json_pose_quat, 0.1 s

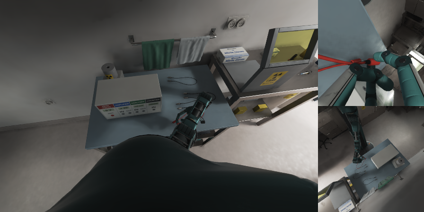R 367 -218 43, -23 73 -64, -19 61 77, 23, tips 0 29 106, 12 7 151, -13 8 151. Base. Camera 96 -15 791, 50 -11 -86, -22 -98 0
{"arm": {"position": [0.367, -0.218, 0.043], "rotation": [0.066, 0.138, -0.896, -0.417], "gripper": 0.023, "thumb": [0.000, 0.029, 0.106], "index": [0.012, 0.007, 0.151], "middle": [-0.013, 0.008, 0.151]}, "base": [0.000, 0.000, 0.000]}

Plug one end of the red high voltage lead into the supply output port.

{"arm": {"rotation": [0.066, 0.138, -0.895, -0.418], "gripper": 0.008, "index": [0.002, 0.000, 0.145], "middle": [-0.002, 0.001, 0.145]}}
